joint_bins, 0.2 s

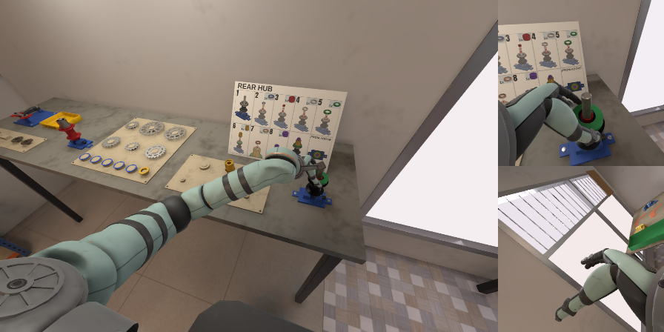R joints 48 138 11 141 -136 86 -18, 346 -276 588, 96 27 9, 28 -96 -4, 81, tips 13 -10 103, 18 89 104, 3 90 105. L joints 49 20 -41 98 44 -78 107, 542 -48 114, 11 -65 -75, -99 -16 0, 38, tips 13 -4 105, 13 -72 106, 5 -38 53. Torso joints 296. Base. Head 18 41. Camera 110 25 548, 67 24 -70, 31 -95 -2

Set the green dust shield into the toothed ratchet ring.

128 128 128 128 128 128 128 255 128 128 128 128 128 128 128 128 128 129 128 129 129 129 126 129 147 128 133 128 128 123 128 128 129 131 128 128 128 128 128 128
